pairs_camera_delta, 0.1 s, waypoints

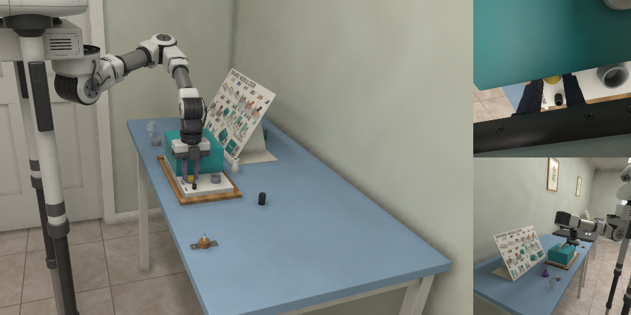R -147 59 1315, -6 91 41, 93 -9 35, 27. Base. Camera 1490, 7 -91 -41

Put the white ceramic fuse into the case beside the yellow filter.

position x=+1 y=-7 z=-5 rotation rx=+0.3 ry=-0.5 rz=+0.0 | base forward=+0 left=+0 turn_left=+0.0
